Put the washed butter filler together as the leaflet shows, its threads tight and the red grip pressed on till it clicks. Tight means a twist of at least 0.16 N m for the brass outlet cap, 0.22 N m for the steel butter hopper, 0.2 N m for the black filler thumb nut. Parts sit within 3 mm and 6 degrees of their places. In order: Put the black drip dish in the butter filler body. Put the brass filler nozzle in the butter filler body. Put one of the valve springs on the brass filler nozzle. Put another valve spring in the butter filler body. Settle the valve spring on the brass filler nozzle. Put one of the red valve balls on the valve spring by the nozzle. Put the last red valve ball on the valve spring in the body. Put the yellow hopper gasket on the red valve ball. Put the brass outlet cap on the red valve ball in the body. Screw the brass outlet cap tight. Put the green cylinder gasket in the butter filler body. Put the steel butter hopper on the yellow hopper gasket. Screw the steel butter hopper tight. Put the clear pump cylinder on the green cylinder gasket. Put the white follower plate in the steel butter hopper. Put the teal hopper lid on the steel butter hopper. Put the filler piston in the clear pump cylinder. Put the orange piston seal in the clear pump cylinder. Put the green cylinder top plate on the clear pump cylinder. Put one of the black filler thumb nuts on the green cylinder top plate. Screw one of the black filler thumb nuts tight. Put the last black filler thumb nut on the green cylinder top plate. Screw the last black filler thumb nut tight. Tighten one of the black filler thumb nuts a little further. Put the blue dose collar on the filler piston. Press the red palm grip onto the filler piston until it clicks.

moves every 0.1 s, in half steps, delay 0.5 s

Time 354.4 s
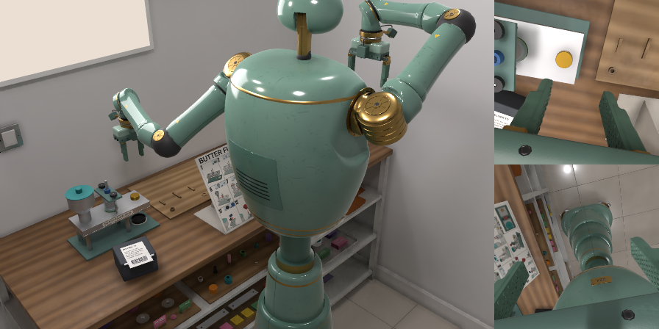C529 R589641626500600500569500427110e627585564 L394716652496600501577502564051e433673591

L594508595503504501500e503508578
L591518594503504501500e512514582
L588534589503504501500e525522582
L584552585503504501500e538528575
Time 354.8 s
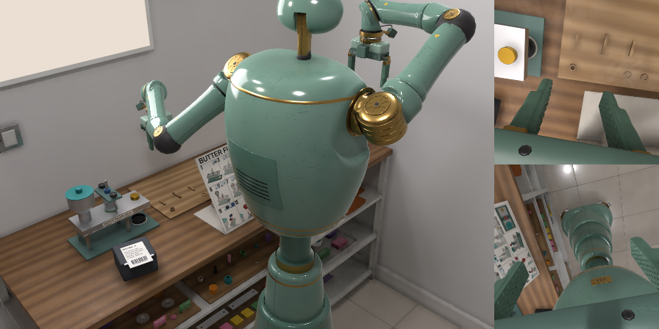C529 R589641626500600500569500427110e627585564 L414716673495600503579502562051e432674602

L575568578503504501500e547532568
L568584568504504500500e554536559
L560598561504506500500
L554606555
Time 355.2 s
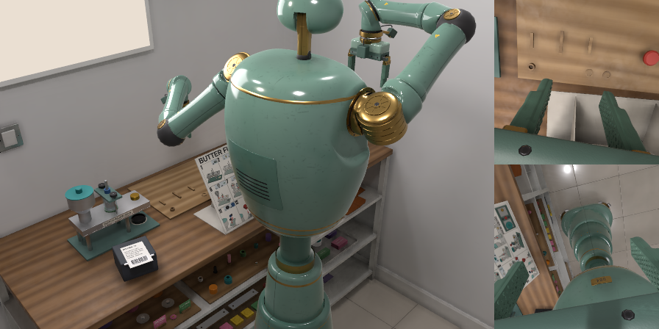C529 R589641626500600500569500427110e627585564 L430720690495600504580502560051e433676615

L550608551504504503500
L548608547505504502500
L543600543505504502500
L538588537504504500500
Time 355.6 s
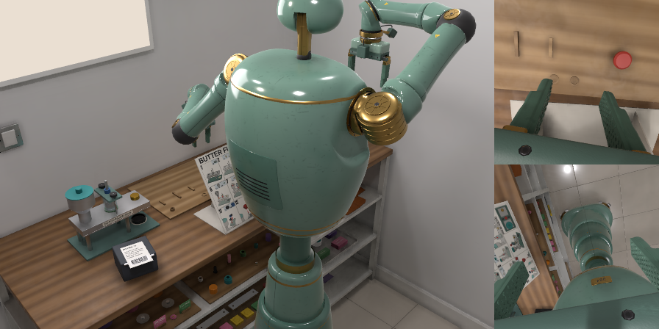C529 R589641626500600500569500427110e627585564 L447738707494600505582502557051e445684633

L529568530503504501500
L519548519
L512526510
L505510502
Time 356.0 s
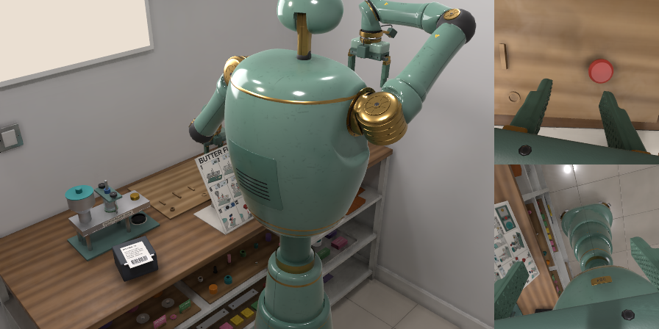C529 R589641626500600500569500427110e627585564 L456759717494600507584502555051e455687642

L500502500
hold
L500500500
L500506500
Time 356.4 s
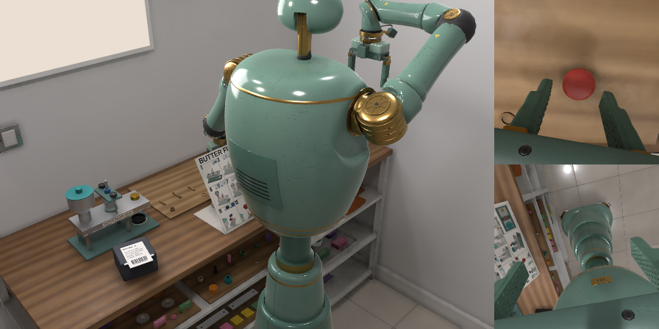C529 R589641626500600500569500427110e627585564 L462772723493599508585502553051e467687653

L500518500
L500526500502500499500
L500526500
L500520500
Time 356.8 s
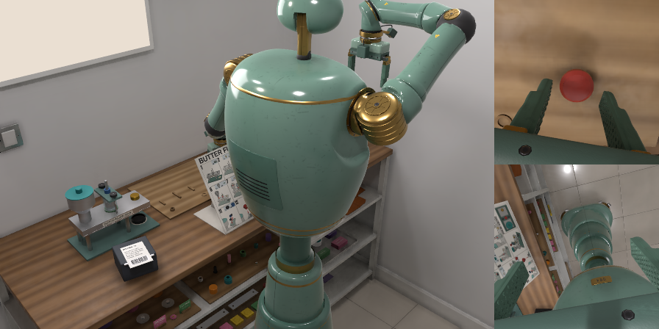C529 R589641626500600500569500427110e627585564 L462772723493599508585502553051e467687653

L499514498
L500508500
hold
hold
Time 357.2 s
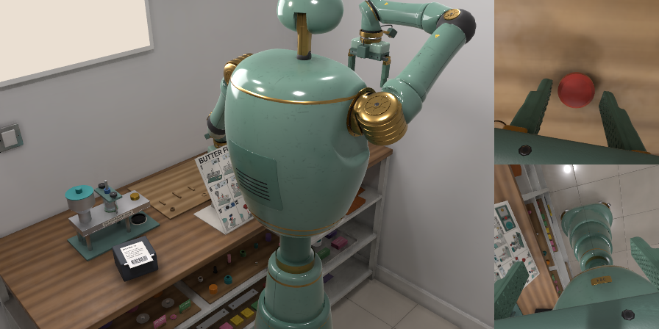C529 R589641626500600500569500427110e627585564 L462777723494599509585501553051e470686656

hold
L499500498500500500476
hold
hold
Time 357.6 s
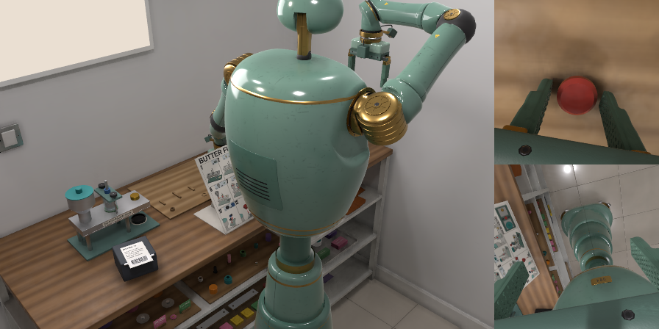C529 R589641626500600500569500427110e627585564 L462779723493599509585501553051e472685658

hold
L497492495
L490478490
L475464475500498500500
L460456458
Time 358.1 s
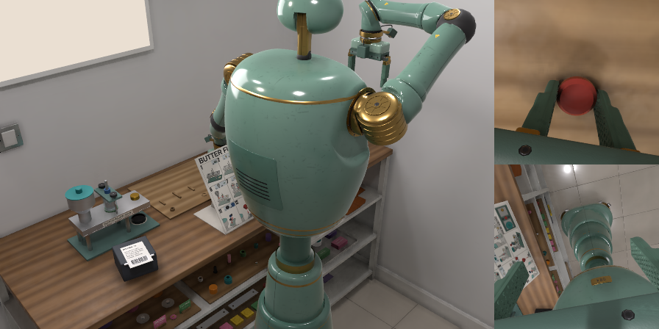C529 R589641626500600500569500427110e627585564 L461779723493599509585501553038e472685658

L444450442500496500500
L433444429
L425440422497496499500
L423440419497496499500
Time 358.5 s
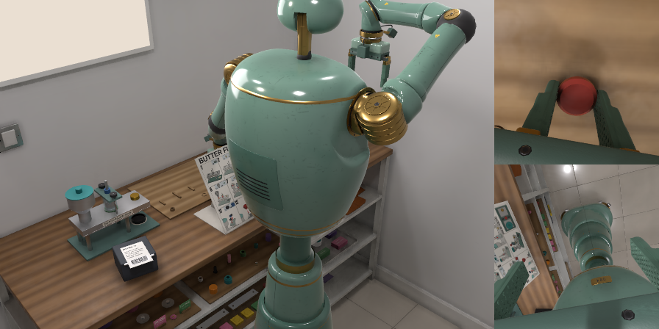C529 R589641626500600500569500427110e627585564 L461778722493599509585501553038e469686655

L421440420498496501500
L421442420500496500500
L421440420499494498500
L421440420
